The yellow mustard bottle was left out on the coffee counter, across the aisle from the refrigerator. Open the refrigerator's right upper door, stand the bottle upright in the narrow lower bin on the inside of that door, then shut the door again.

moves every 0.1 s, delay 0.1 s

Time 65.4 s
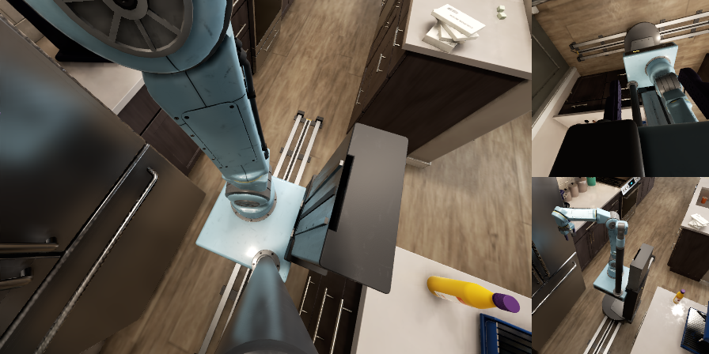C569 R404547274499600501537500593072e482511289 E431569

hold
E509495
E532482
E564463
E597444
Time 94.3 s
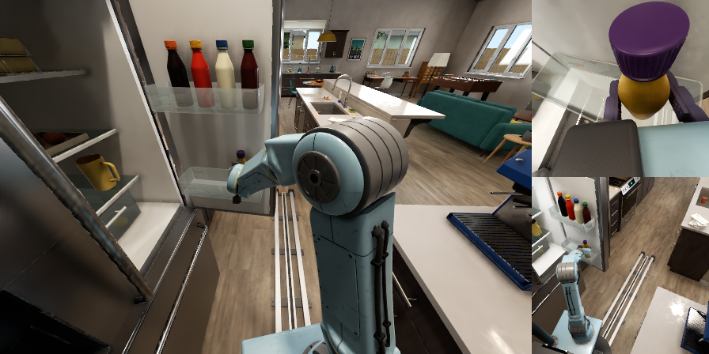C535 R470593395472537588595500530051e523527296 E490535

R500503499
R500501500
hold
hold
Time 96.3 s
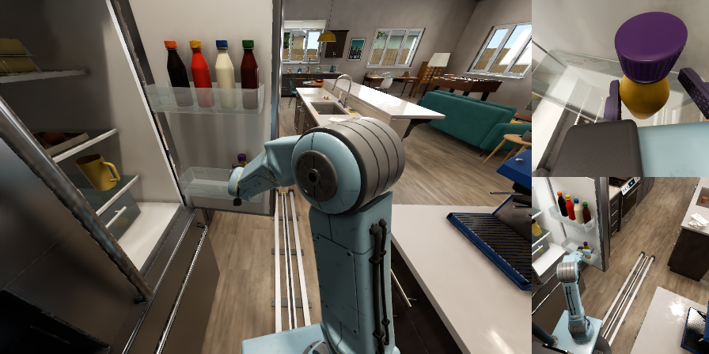C535 R471594394472537588595500530072e523527297 E490535

R502492482
R507489475
R511486469501500500500
R520485471503499501500
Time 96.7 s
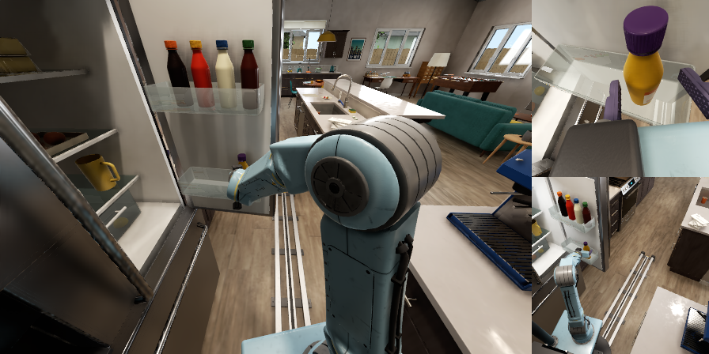C535 R473590385472537588595500530072e526524290 E490535

R531486478505499502500
R541488487507499502500
R545489493509499503500
R548490496510499503500
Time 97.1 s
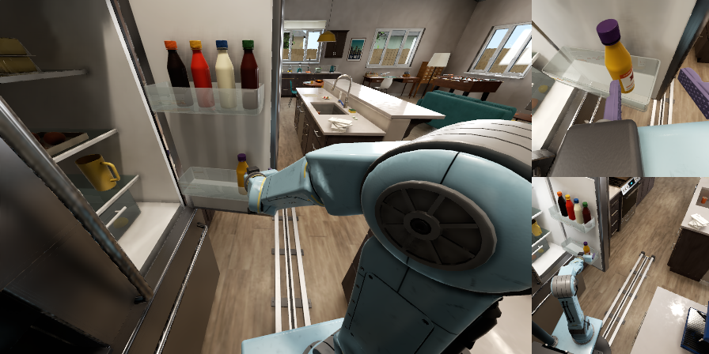C535 R490584377469526591595500532072e537521273 E490535

R551490496510498503500
R553489495510498504500
R553489495511498504500
R548492499510497504500
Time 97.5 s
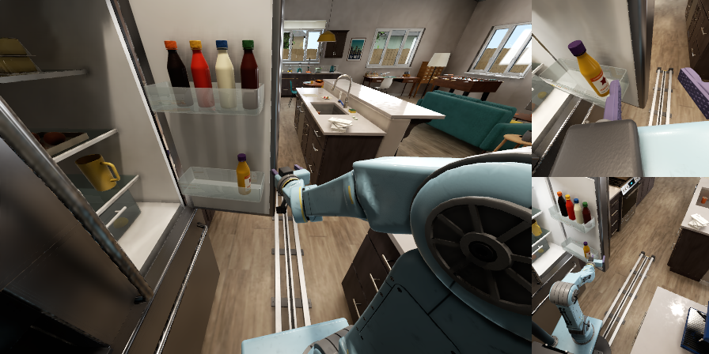C535 R510580375466512593594500535072e541521268 E490535

R541499508508494503500
R532508519506490502500
R521519531503486501500
R513526539501484501500
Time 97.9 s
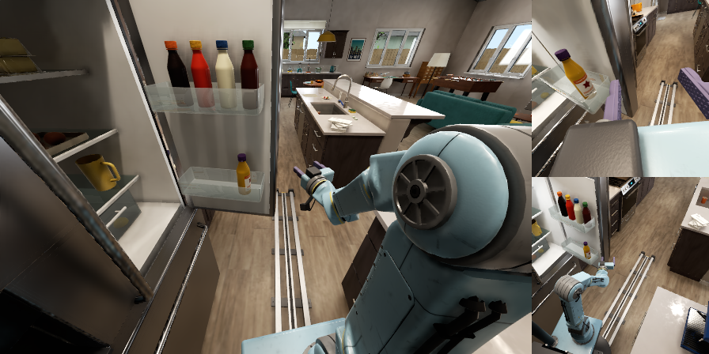C535 R526581380454500589589500546072e541521276 E490535

R510528542500482500500
R509529542500482500500
R509528541500482500500
R509528540500482500500e514536563
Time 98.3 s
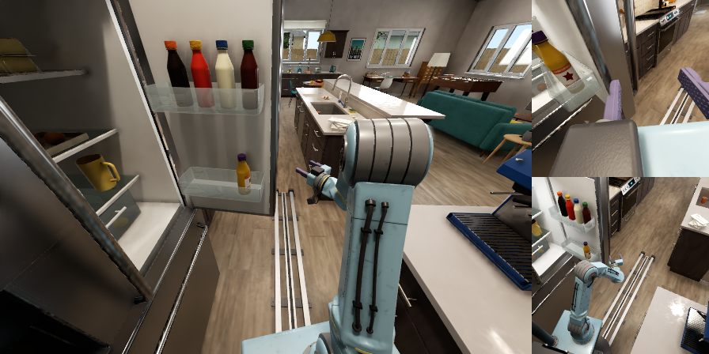C535 R530593398432500573573500568072e542530309 E490535

R508526538500482501500e516538555
R503522535500482501500e517538546
R497514530501483500500
R491508525501482500500
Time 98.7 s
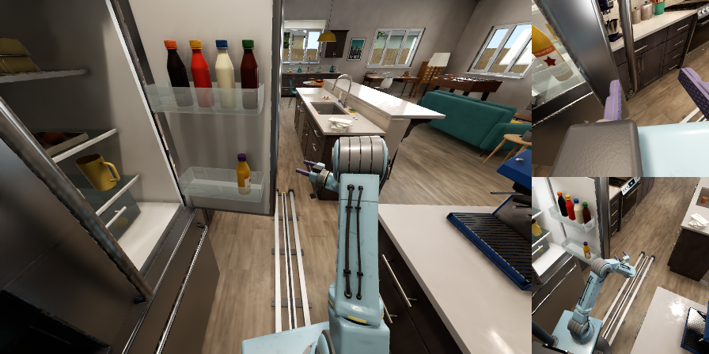C535 R533604414414500551551501586072e549546333 E490535

R487504521500482500500
R486503520500482500500
R485502519500482500500
R485502519500482501500
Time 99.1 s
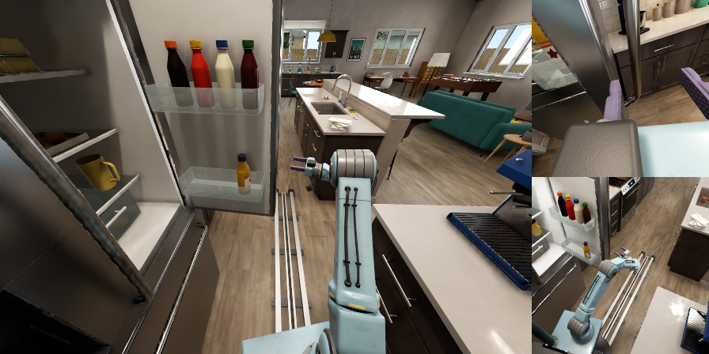C535 R526606425402501521521500598072e556564348 E490535

R486502519500483501500
R489501516500486500500
R492501511500490500500
R496500506501494500500
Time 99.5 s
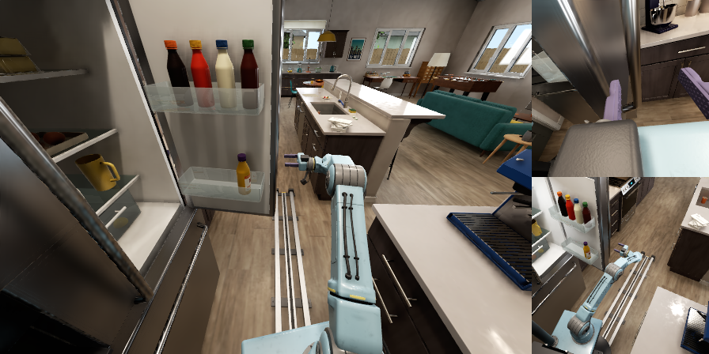C535 R521607432400500499499500600072e559580357 E490535

R498500503
hold
R500499500500500501500
hold
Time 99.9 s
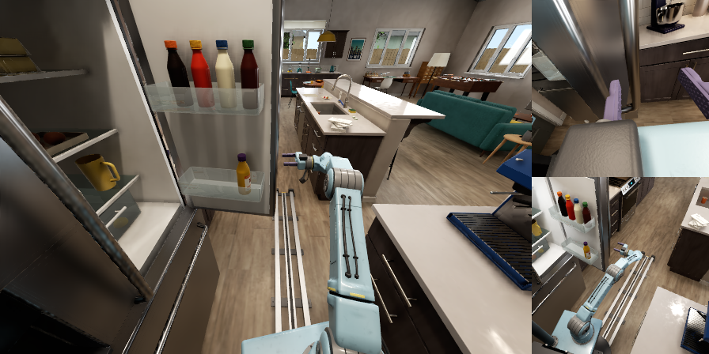C535 R521607433400500497497500600072e559582358 E490535

hold
R495500500
R488500500
R480500500
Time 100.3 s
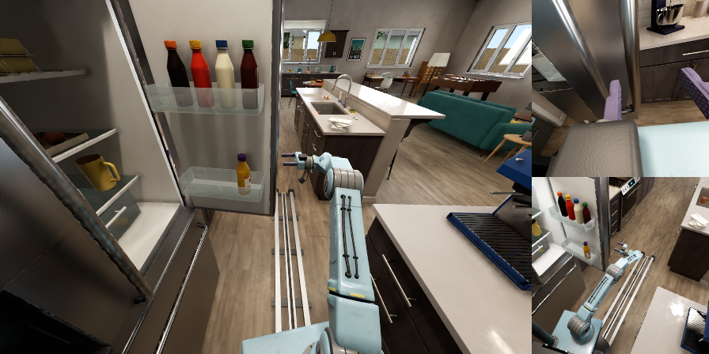C535 R518607433400499497497500600072e558581358 E490535

R474501500
R471501501
R472500502
R476500503
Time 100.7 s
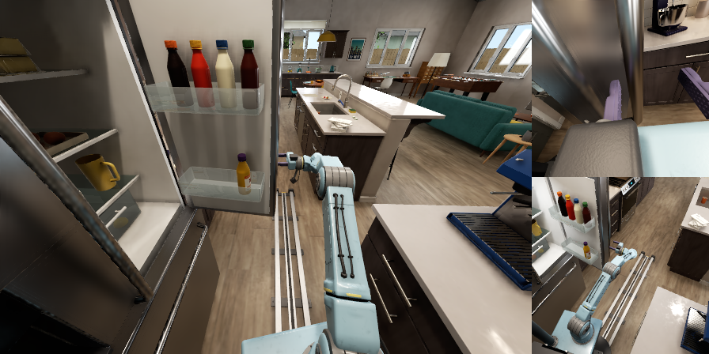C535 R507607433400499497497500600072e551580358 E490535

R480500503500500499460
R487500503500500499460
R492500502500500500460
R497501501500500500460
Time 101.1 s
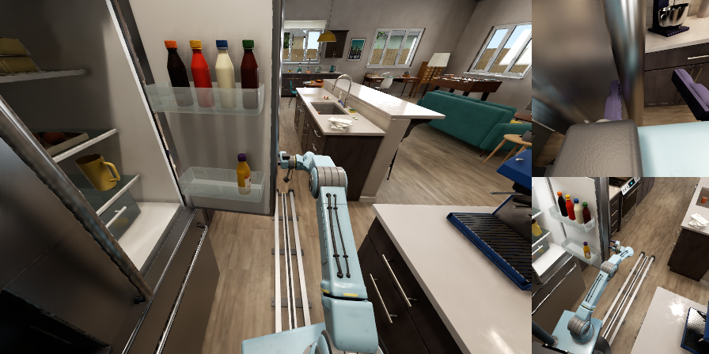C535 R501607434400500497497500600059e547580359 E490535

R499500500500500500460
R500500500500500500462
hold
hold
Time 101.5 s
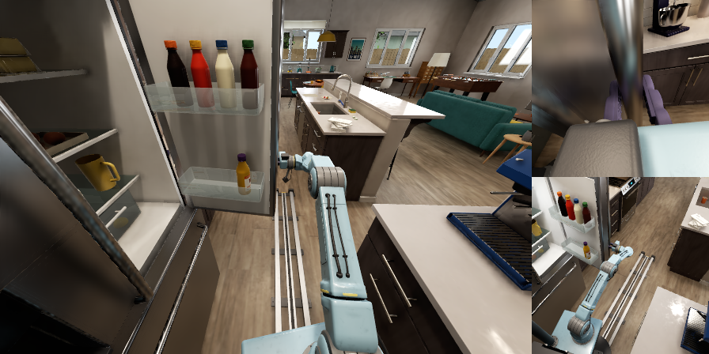C535 R500607434400500497497500600026e547581359 E490535

hold
R500500496
R500500490
R500500479501499500500e495479490
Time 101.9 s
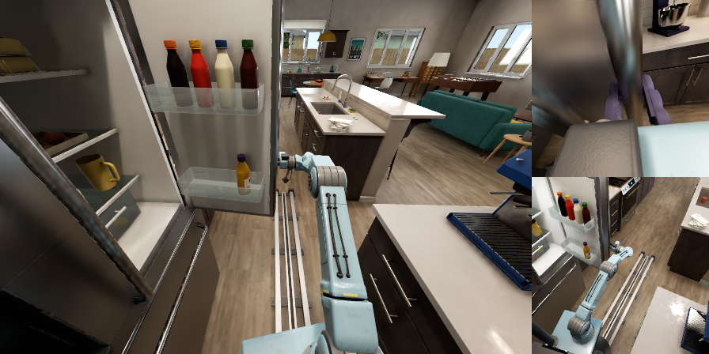C535 R500607433400500498498501600026e547580359 E490535

R499500469501497500500e494473486
R497500459502496499500e494469482
R495500453502495498500e493467479
R492501449502494498500e492469478
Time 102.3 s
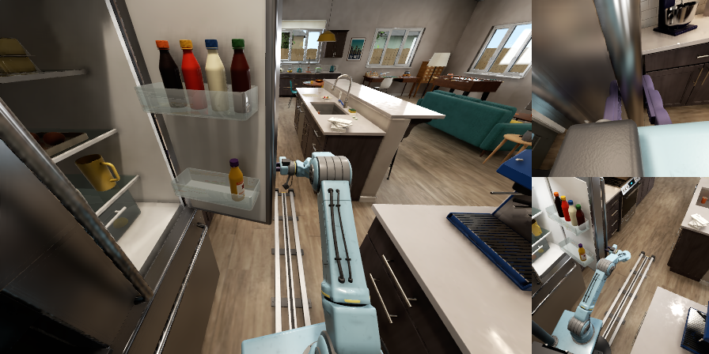C535 R499607419400499496496502600026e544568352 E490535

R490500448503494499500e491472479
R487500448503493499500e489474479
R484500449503493499500e487477479
R482500450503493499500e485479480
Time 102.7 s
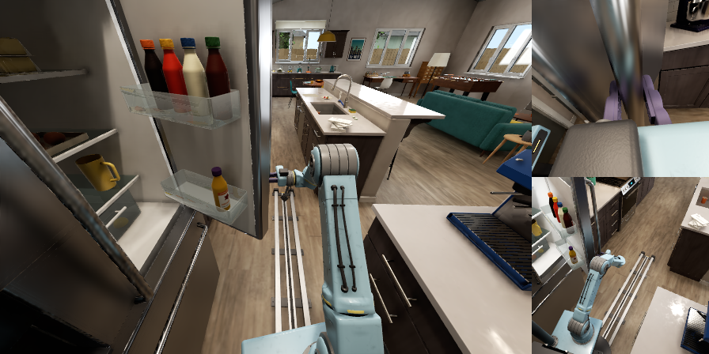C535 R495607396401499490490502599026e541555342 E490535

R480500451502493499500
R477500452502493499500
R475500453503493499500
R472500456503494500500
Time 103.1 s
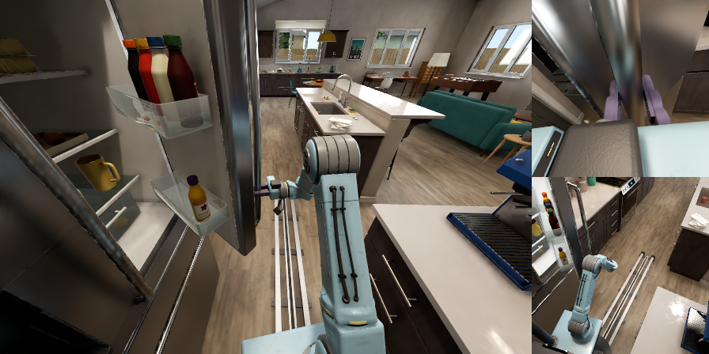C535 R485607375402499482482502598026e534546333 E490535

R470500458502494500500
R467500459502494499500
R464500460503495499500e477491481
R461500463502496499500e476492481
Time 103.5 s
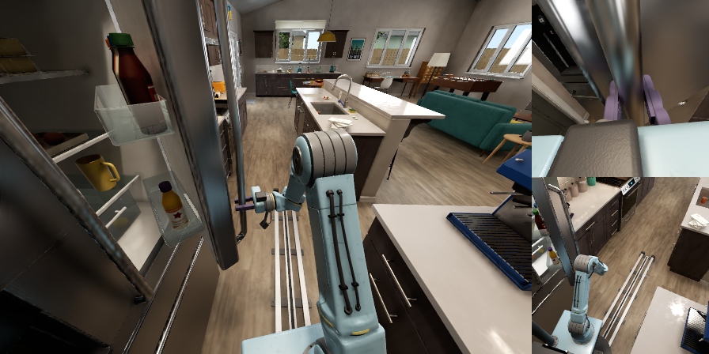C535 R470607354403499476476502597026e524539323 E490535

R460500465502496500500e478494483
R459500468
R457500470502497500500
R455500473
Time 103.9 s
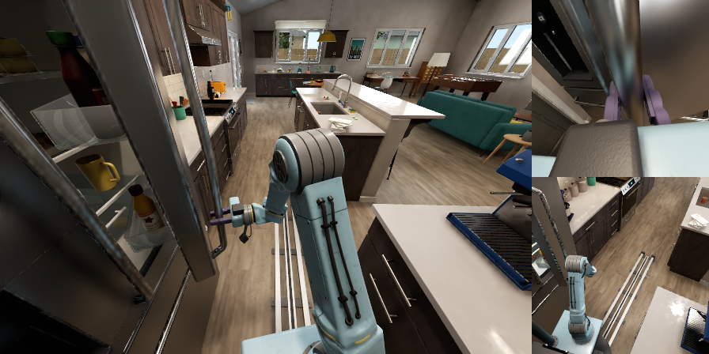C535 R454607341404499474474501596026e518537318 E490535

R454500476502499499500
R454500480502501499500
R454500482501502500500e477502486
R457500486501502500500
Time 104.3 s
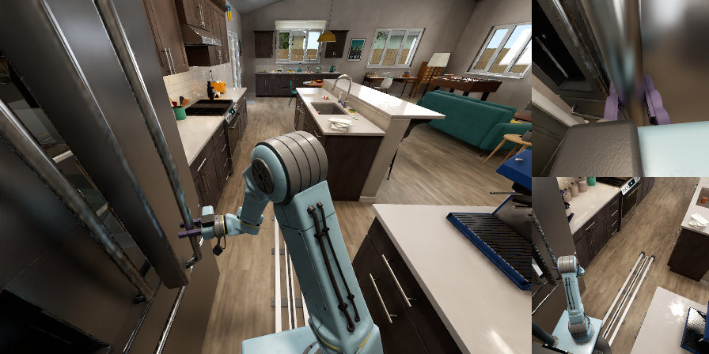C535 R434607331403500475475501597026e509537312 E490535

R461500489501502500500
R467500493501502500500
R473500495501502499500
R479500497
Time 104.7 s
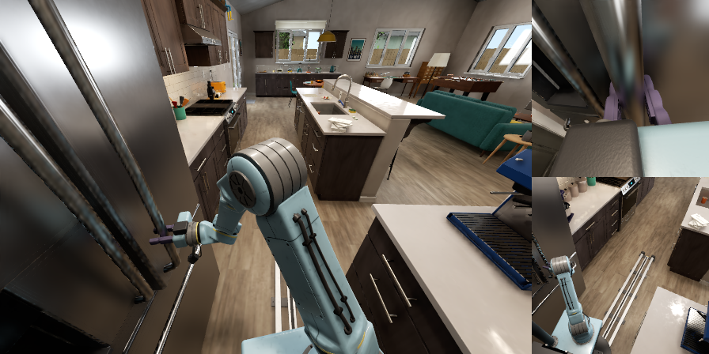C535 R418607326402499480480500598026e501538308 E490535

R482500498501500500500
R485500499500501500500
R489500500500501500500
R495499500
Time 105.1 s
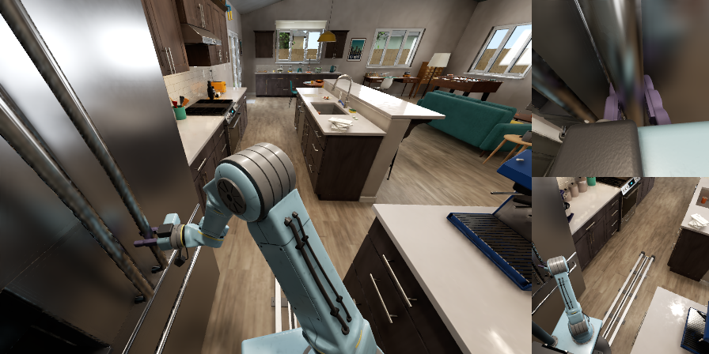C535 R410607324402500482482500598026e496540306 E490535

R493499500500502500500
hold
hold
R493499500
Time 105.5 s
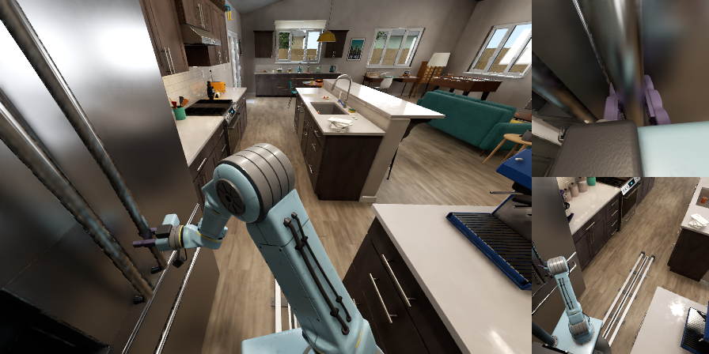C535 R409607324401500484484500599026e495540306 E490535

hold
R493499500500500500510
R493499500500500500508
hold
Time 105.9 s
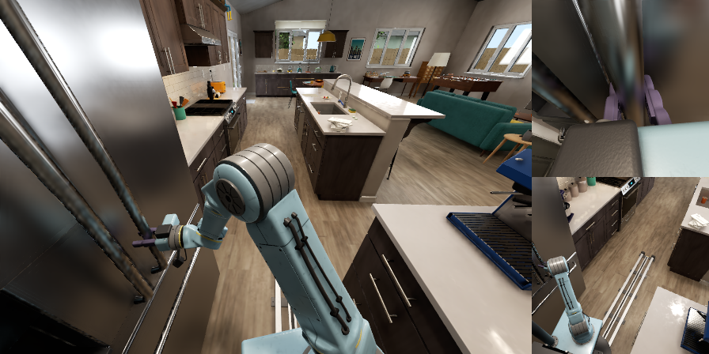C535 R409607324401500484484500599029e496540306 E490535

hold
R502500501500500500508
R505501500
R509500500500500500537
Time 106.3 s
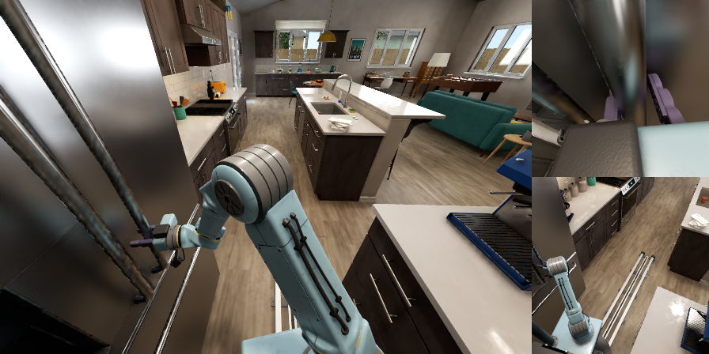C535 R408607324401500484484500599039e495540305 E490535

R515498500e506495497
R522496500
R528491502
R531486505
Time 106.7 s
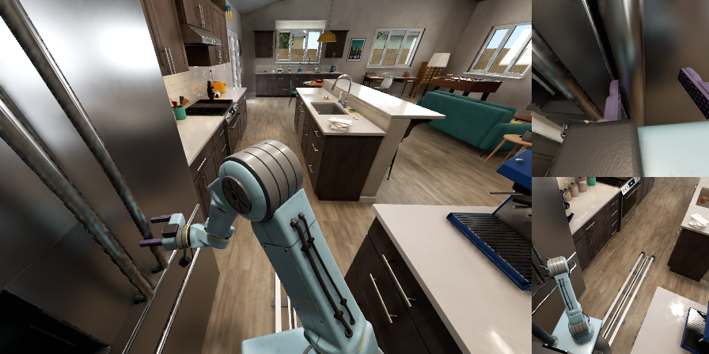C535 R416605324401500484484500599072e499538304 E490535

R533481509
R534478512
R533475515
R530476515
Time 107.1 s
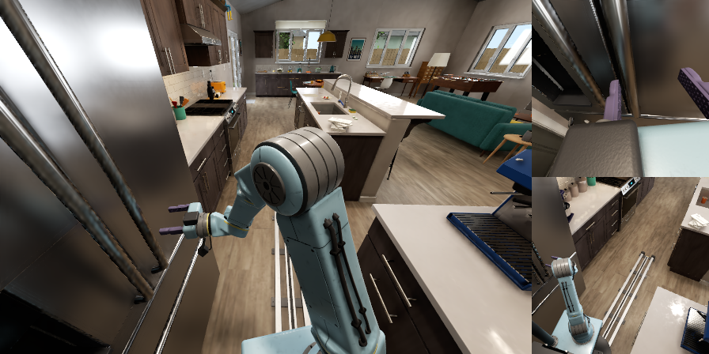C535 R431597329401500484484500599072e510532301 E490535

R522481512
R515488508
R507494504
hold
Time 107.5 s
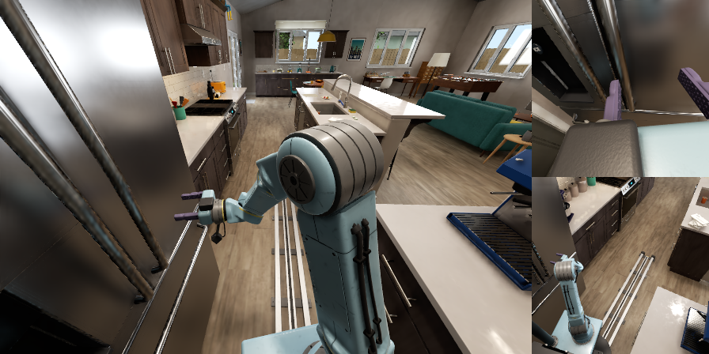C535 R439590333401500484484500599072e519528298 E490535

hold
hold
hold
hold
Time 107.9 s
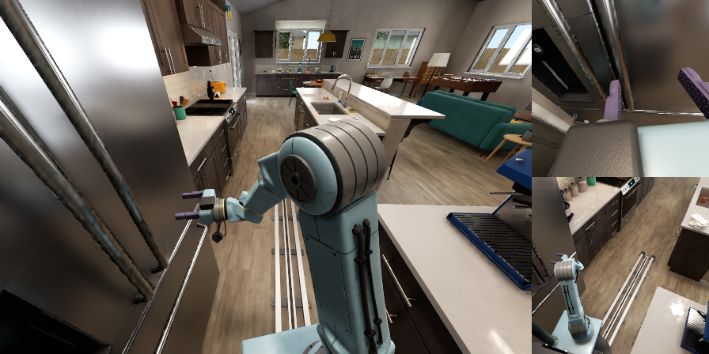C535 R440589333401500484484500599072e519528297 E490535

hold
hold
hold
hold
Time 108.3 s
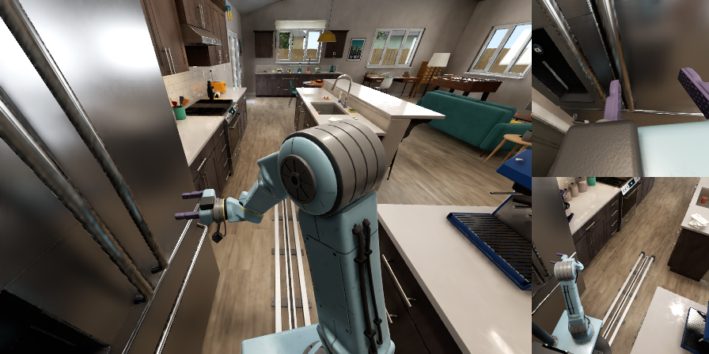C535 R439589333401500484484500599072e519528297 E490535

hold
hold
hold
hold
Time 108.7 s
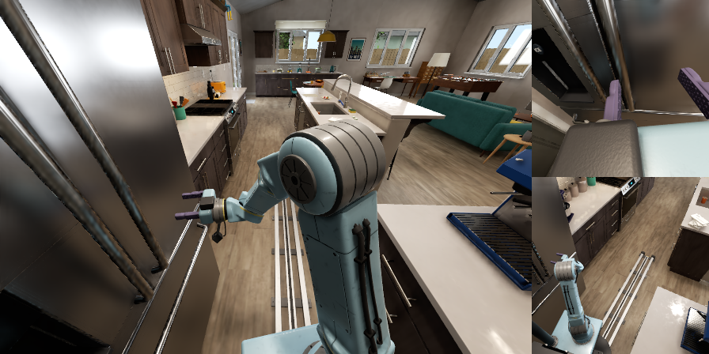C535 R439589333401500484484500599072e519528297 E490535

hold
hold
hold
hold
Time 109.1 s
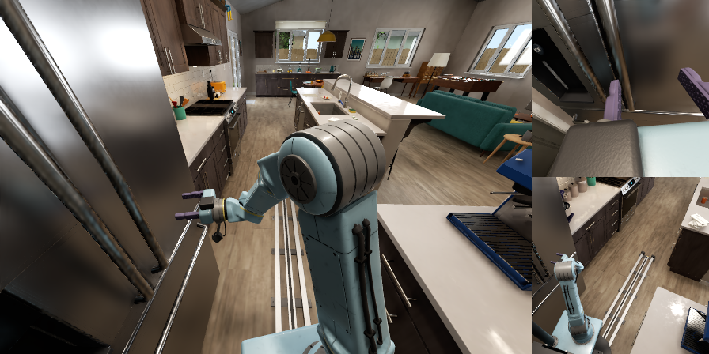C535 R439589333401500484484500599072e519528297 E490535

done
